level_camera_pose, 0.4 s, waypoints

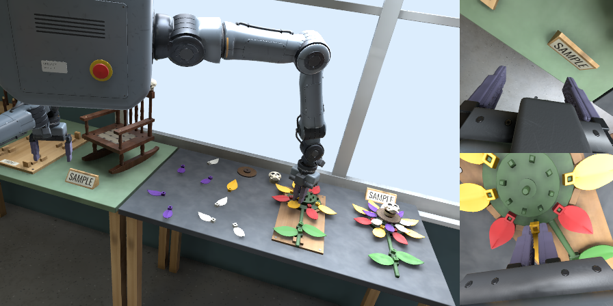R 346 684 1054, 0 100 0, 79 0 -62, 13. L -542 616 1045, 0 100 0, 98 0 17, 94. Base. Camera 739, 6 45 89, 99 -13 0
R587671514500600500579500438013 L365654511500600500598500517094 B500500500

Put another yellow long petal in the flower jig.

R587673513500600500578500438009
